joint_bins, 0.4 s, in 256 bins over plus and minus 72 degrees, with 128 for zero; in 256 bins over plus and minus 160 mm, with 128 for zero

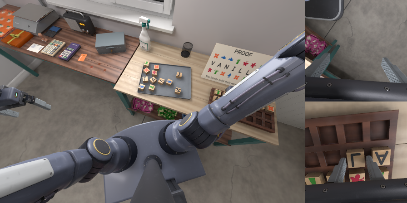R joints 53 20 -17 109 -3 33 -30, 201 -555 53, 0 0 -100, 59 81 0, 42. L joints 26 -10 0 105 -18 76 -23, 289 411 295, 0 0 -100, 0 100 0, 110. Torso joints 427. Base. Head -14 66. Camera 29 -16 709, 40 -10 -91, -25 -97 0

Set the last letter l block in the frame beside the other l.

110 119 124 137 118 131 155 114 128 128 128 128 128 128 128 255 128 128 128 128 128 128
